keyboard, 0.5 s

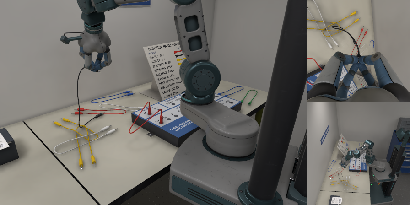R -220 237 875, -14 89 43, 34 -36 87, 5, tips 0 -15 155, 13 0 155, 0 9 153, -10 0 153. Base. Camera 1317, 0 41 91, 100 0 0

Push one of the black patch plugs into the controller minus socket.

> a15 r52 s29 k7 e5 j17 x5 index -1 0 -2 middle 0 -1 -2 ring 1 0 -2
